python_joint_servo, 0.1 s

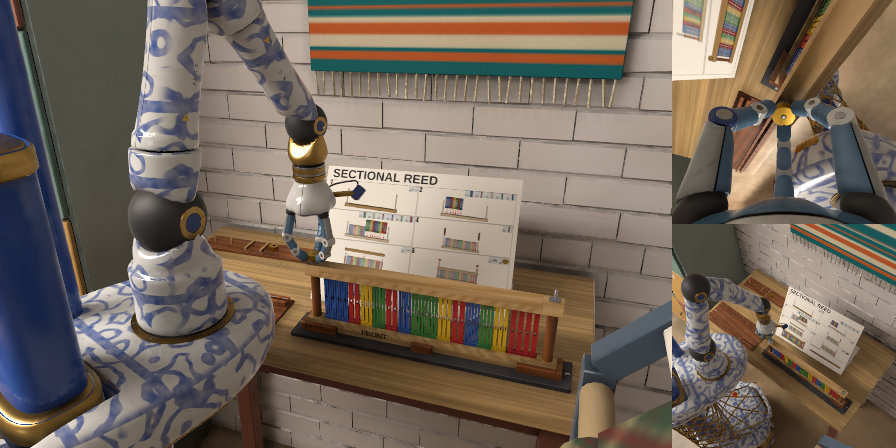R joints -8 8 -9 138 1 34 159, 353 -2 173, 0 -1 -100, -94 -34 0, 22, tips 0 -19 146, 16 9 145, -17 10 146. Torso joints 585. Base. Camera -354 -722 664, 67 63 -39, 67 -74 -3
arm.servo_j([-0.147, 0.141, -0.152, 2.414, 0.017, 0.589, 2.776])
arm.gripper.move(0.022)
arm.move_thumb(0.000, -0.019, 0.146)
arm.move_index(0.016, 0.009, 0.145)
arm.move_middle(-0.017, 0.010, 0.146)
torso.move(0.585)
base.move(0.000, 0.000, 0.000)

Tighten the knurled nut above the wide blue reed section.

arm.servo_j([-0.145, 0.141, -0.151, 2.415, 0.016, 0.588, 2.759])
arm.gripper.move(0.023)
arm.move_thumb(0.000, -0.020, 0.146)
arm.move_index(0.017, 0.009, 0.145)
arm.move_middle(-0.017, 0.011, 0.146)
